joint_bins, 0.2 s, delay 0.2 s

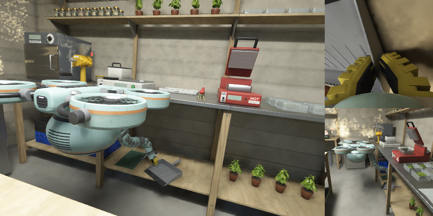R joints 19 9 -3 13 -30 -23 26, 610 -195 227, 11 -44 -89, 59 75 -30, 2. Torso joints 140. Camera -649 -575 1008, 94 27 -20, 29 -95 8

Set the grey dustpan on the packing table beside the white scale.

127 134 128 121 126 127 161 0 128
